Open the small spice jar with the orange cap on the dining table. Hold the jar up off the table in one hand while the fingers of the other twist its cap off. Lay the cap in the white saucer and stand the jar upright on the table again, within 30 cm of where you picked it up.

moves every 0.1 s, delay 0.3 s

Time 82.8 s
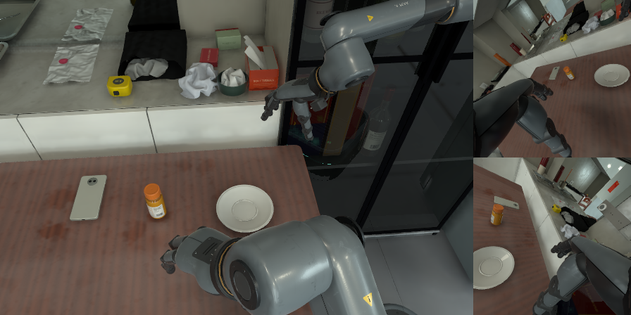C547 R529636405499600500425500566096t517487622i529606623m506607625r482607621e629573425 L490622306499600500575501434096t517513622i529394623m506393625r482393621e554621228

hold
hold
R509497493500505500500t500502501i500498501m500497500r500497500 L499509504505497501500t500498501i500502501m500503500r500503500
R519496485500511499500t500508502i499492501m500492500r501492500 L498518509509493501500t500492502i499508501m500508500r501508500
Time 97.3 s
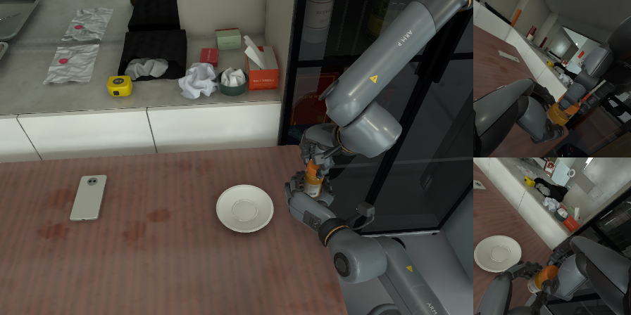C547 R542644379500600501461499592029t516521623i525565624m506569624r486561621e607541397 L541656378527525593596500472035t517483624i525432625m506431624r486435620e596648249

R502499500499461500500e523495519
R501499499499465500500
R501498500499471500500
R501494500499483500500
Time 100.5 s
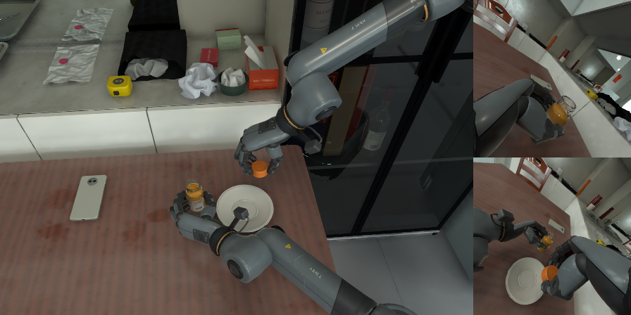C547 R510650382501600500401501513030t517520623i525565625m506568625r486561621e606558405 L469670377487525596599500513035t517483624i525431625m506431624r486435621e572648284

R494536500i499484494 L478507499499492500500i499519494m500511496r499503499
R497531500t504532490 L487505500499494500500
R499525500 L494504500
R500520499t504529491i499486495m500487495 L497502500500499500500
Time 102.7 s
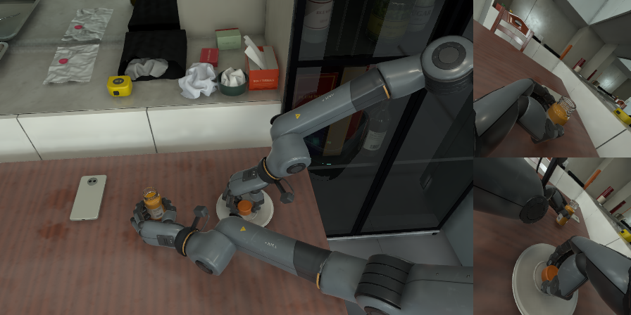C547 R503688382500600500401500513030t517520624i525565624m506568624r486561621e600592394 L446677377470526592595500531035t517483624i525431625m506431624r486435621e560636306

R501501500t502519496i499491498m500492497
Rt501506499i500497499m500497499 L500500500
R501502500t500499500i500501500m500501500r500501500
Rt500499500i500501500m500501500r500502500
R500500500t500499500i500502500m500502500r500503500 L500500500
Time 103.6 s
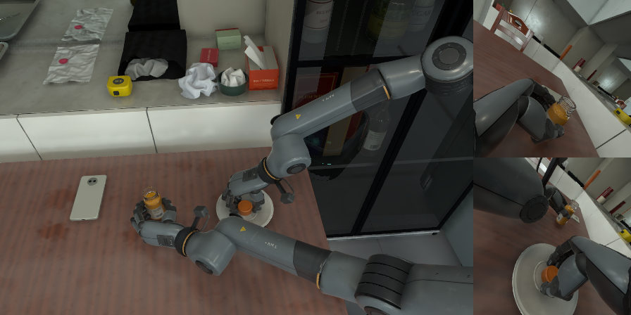C547 R503688382500600500401500513034t517517624i525566625m506570624r486563621e600593394 L446677377470526592595500531035t517483624i525431625m506431624r486435621e559636306

R504471498t500488500i502516500m500515500r498519500 L501502500
R506470496t500493500i501510500r499513500
R507473495
R507477494
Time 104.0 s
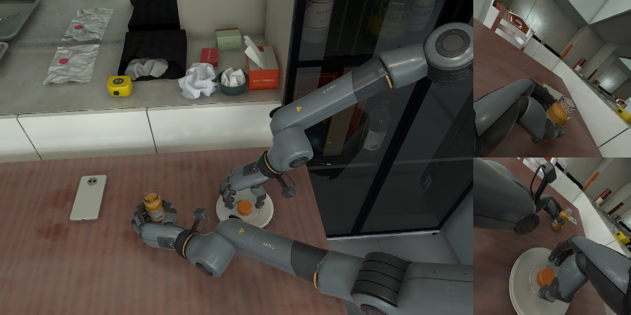C547 R503681382500600500401500513058t517508624i527583625m506582624r484581621e600587397 L446679377470526592595500531035t517483624i525431625m506431624r486435620e558635306

R505481495e501480502
R504485497e502484502
R502492498e501490500 Li499519494r499502500
R501498499e500498500
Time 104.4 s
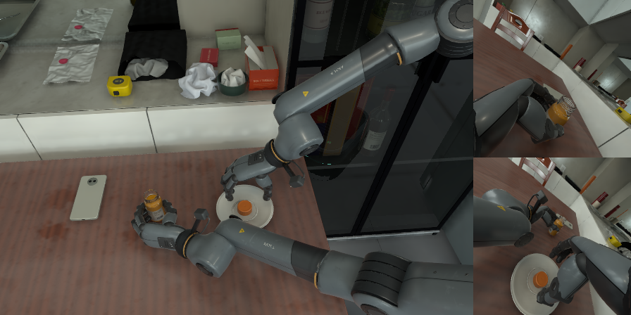C547 R506670379499600500401499513070t517503624i527590625m506590624r484590621e600575400 L446679377470526592595500531035t517483624i525431625m506431624r486435621e558635306

hold
Li499519494m500511497r499503499
Lt503473494i499514496m500508498r499502499
L500501499t501491499i500505499m500503499r500501500
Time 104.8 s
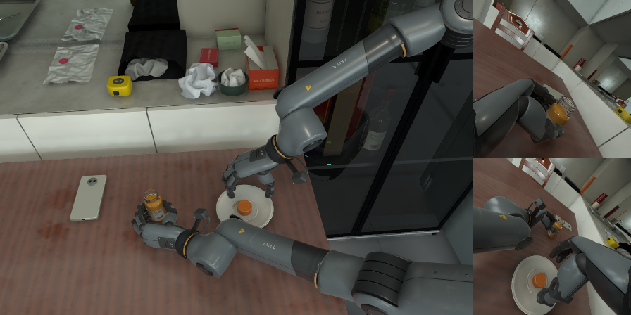C547 R506667379500600500401500513070t517503624i527590625m506590624r484590621e600570400 L446679377470526592595500531035t517483624i525431625m506431624r486435621e558635306

L500502498t500501500i500499500m500500499r500499500
Lt500501500i500499500m500499500r500498500
Lt500501500i500498500m500498500r500497500
Lt500501500i500498500m500497500r500497500
L501500499t500504500i501493500m500494500r499493500
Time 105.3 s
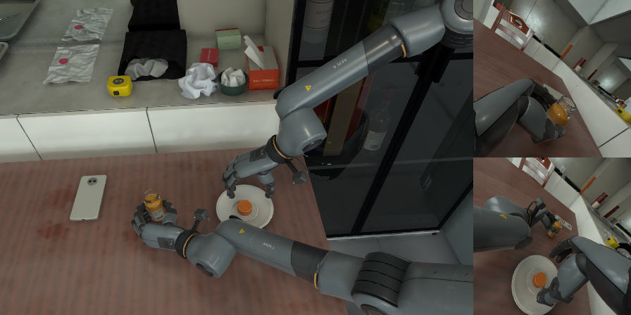C547 R507667379500600500401500513070t517503624i527590625m506590624r484590621e600571400 L446679377470526592595500531038t517485624i526430625m506431624r486435621e558635306

L504498491t499508499i501489500m500489500r499488500
L507495483t499510499i501485499m500485500r498482500
R501499500 L510492476t500513499i502484499m500482500r499484501
L512488474t500514500i502483500m500482500r498481501
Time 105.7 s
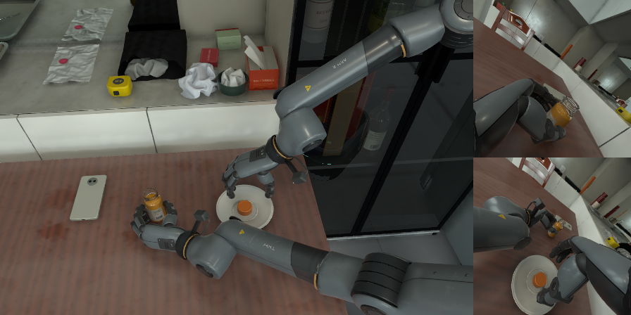C547 R506667379500600500401500513070t517503624i527590625m506590624r484590621e601571400 L446680376470526592595500531042t517486624i526428625m506428624r486432621e558636306

L512486476i501487500m500486500r499484500
R500500500 L510485482r499489499
L508486487m500497500
L506489491
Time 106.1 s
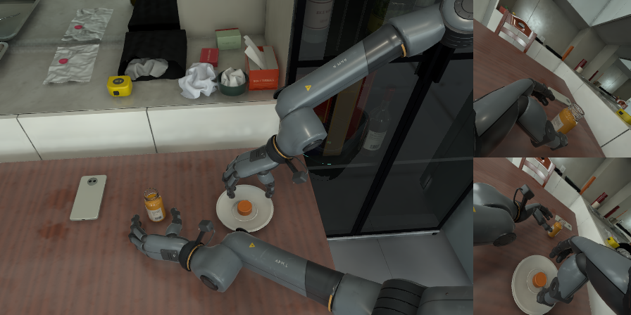C547 R507667379500600500401500512070t517503624i527590625m506590624r484590621e601570400 L450677367470526592595500531076t517501623i528408625m506408625r484411622e566643296

L503493495
hold
hold
hold
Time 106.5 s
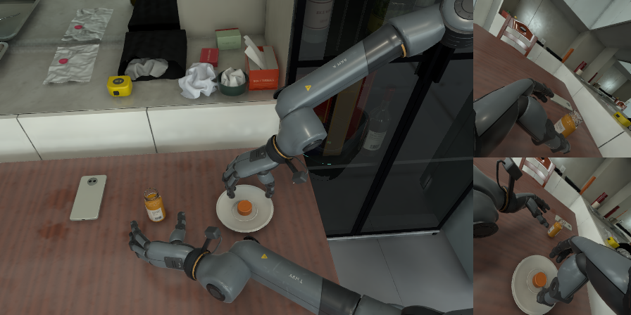C547 R507667379500600500401500513070t517503624i527590625m506590624r484590621e601571400 L453671360470526592595500531090t517506623i528401625m506400625r483400621e572647288

hold
hold
hold
hold
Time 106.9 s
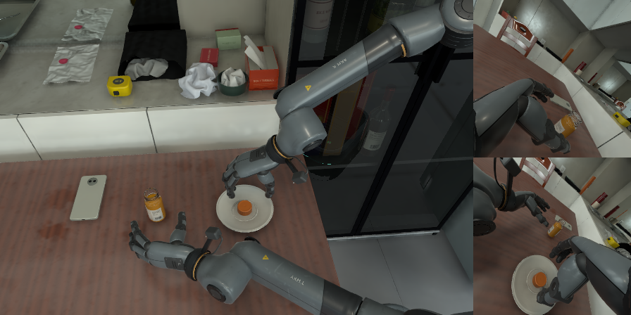C547 R507667379500600500401500513070t517503624i527590625m506590624r484590621e601570400 L453671360470526592595500531090t517506623i528401625m506400625r483400621e572647287

hold
hold
hold
hold
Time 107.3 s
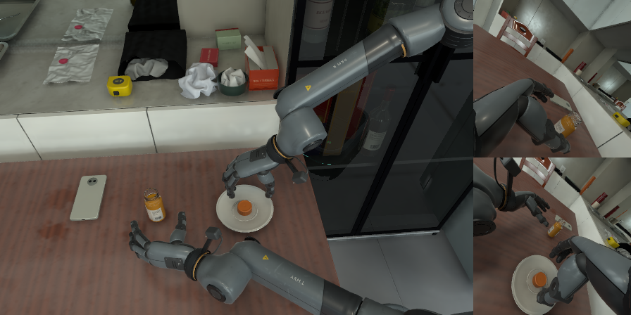C547 R507667379500600500401500513070t517503624i527590625m506590624r484590621e601570400 L453671360470526592595500531090t517506623i528401625m506400625r483400621e572647287

done
